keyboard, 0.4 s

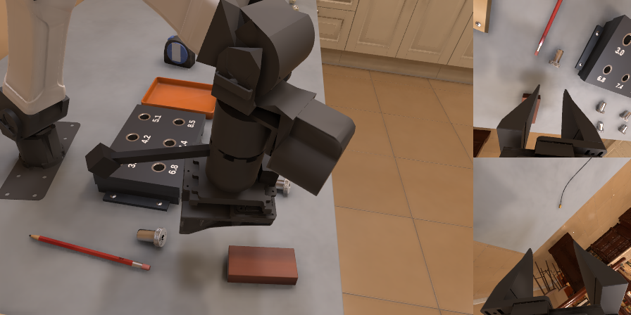R -12 303 -126, 54 83 10, 48 -41 77, 75. L -33 361 305, -8 99 15, -5 -15 99, 44. Camera 437, 6 65 75, 100 -9 0

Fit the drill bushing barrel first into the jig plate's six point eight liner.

L> a5 f16 w5 k6 e9 j11
